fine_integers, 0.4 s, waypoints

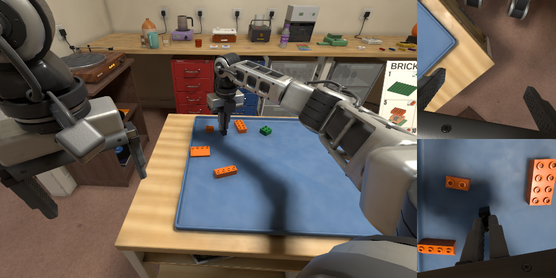R 546 -395 841, 1 0 -100, -21 -98 0, 8. L 342 -9 997, 0 0 -100, 0 100 0, 110. Base. Camera 112 -47 1223, 65 -43 -62, -55 -84 0
54588,-39516,84071,-31212,3311,-124,841,34194,-900,99720,1,31415,0,11000,0,0,0

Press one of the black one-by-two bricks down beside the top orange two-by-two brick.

49606,-42647,87195,-31096,4118,-30,32,34187,-908,99722,-2,31414,0,11000,2,3,2
